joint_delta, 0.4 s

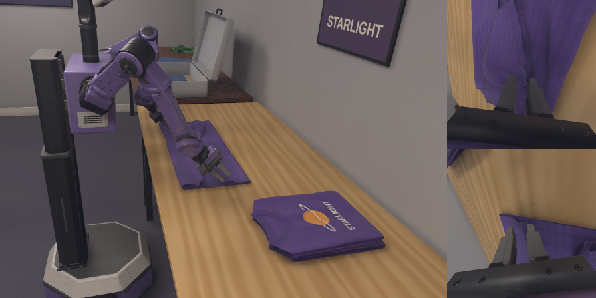R joints 152 40 -18 124 -23 25 -123, 503 -402 840, 70 0 -72, -72 0 -70, 22. L joints 122 26 42 144 18 82 17, 392 110 843, 64 0 -77, -77 1 -64, 22. Torso joints 689. Base. Camera 131 -1514 1494, 28 86 -42, 96 -28 6

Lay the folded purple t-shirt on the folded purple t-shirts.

R531358490475642227618500 L514562562489733424371500 B500500500
